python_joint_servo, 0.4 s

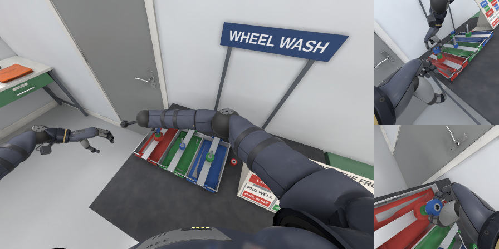R joints 70 -6 -95 62 35 -73 77, 603 104 137, 1 -10 -99, 100 2 1, 40, tips 15 18 124, 24 72 125, 7 73 125, -10 43 56, -22 42 51. L joints 42 64 -55 75 130 -64 -70, 504 343 166, -10 -34 -93, -50 83 -25, 60, tips 15 -9 124, 21 -84 125, 4 -84 125, -13 -84 122, -27 -86 109. Torso joints 848. Base. Head -8 50. Camera 127 -10 715, 64 -9 -77, -14 -99 0
right.servo_j([1.230, -0.097, -1.653, 1.088, 0.617, -1.274, 1.339])
right.gripper.move(0.040)
right.move_thumb(0.015, 0.018, 0.124)
right.move_index(0.024, 0.072, 0.125)
right.move_middle(0.007, 0.073, 0.125)
right.move_ring(-0.010, 0.043, 0.056)
right.move_little(-0.022, 0.042, 0.051)
left.servo_j([0.733, 1.124, -0.957, 1.306, 2.265, -1.118, -1.216])
left.gripper.move(0.060)
left.move_thumb(0.015, -0.009, 0.124)
left.move_index(0.021, -0.084, 0.125)
left.move_middle(0.004, -0.084, 0.125)
left.move_ring(-0.013, -0.084, 0.122)
left.move_little(-0.027, -0.086, 0.109)
torso.move(0.848)
base.move(0.000, 0.000, 0.000)
head.move(-0.138, 0.873)

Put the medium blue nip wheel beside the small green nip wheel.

right.servo_j([1.181, -0.101, -1.606, 1.068, 0.557, -1.274, 1.312])
right.gripper.move(0.024)
right.move_thumb(0.015, 0.026, 0.123)
right.move_index(0.023, 0.068, 0.124)
right.move_middle(0.007, 0.069, 0.124)
right.move_ring(-0.010, 0.043, 0.055)
